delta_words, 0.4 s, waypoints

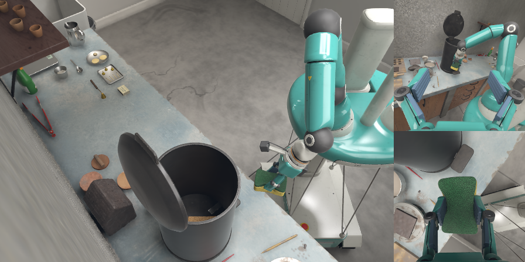R 221 872 481, -37 93 1, 26 9 96, 46. L 749 548 477, -99 7 -10, -11 -24 96, 96. Camera 1094, -1 79 61, 100 1 0

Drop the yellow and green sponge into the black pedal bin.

R right 4 up 100 tipaway 1 ccw 12 close 1 L right 0
